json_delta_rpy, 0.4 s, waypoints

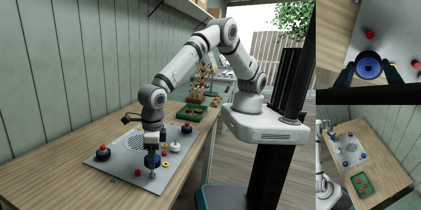R 556 421 77, 0 -1 -100, 0 -100 1, 57. Base. Camera 525 928 448, 3 -95 -32, -100 -3 2

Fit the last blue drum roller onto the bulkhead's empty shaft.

{"arm": {"position": {"x": -0.1, "y": 0.3, "z": -23.8}, "grip": 0.40}, "base": {"forward": 0.1, "left": 0.0, "turn_left": 0.0}}
